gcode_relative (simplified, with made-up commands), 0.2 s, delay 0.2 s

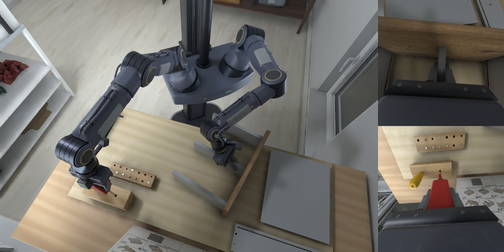R 515 -610 251, 9 -8 -99, 61 79 -1, 42. L 571 -104 80, 48 35 -80, 59 -81 0, 15. Base. Camera 817 -393 988, -48 17 -86, 35 94 -2

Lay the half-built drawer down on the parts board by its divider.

T1 G91 G1 X0.4 Y0.0 Z-0.2 A0.0 B0.0 C0.0 S32.0
T2 G91 G1 X0.0 Y0.0 Z0.0 A0.0 B0.0 C0.0 S39.7
